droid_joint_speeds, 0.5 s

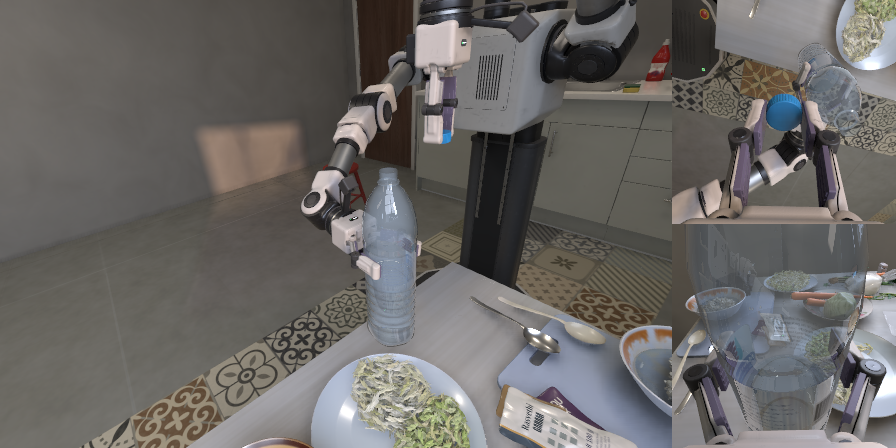R joints 79 -22 23 96 -66 -124, 674 219 175, 3 100 -9, 100 -3 0, 80. L joints 147 -4 90 4 -56 104, 583 220 361, 0 0 -100, 97 25 0, 31. Torso joints 672. Camera 991 507 469, -51 -72 -46, -78 62 -9

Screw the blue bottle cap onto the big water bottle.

[0.00, 0.00, 0.01, 0.00, 0.00, -0.01, 0.28, -0.31, -0.01, -0.60, -0.01, -0.29, 0.71, 1.00, 0.000]
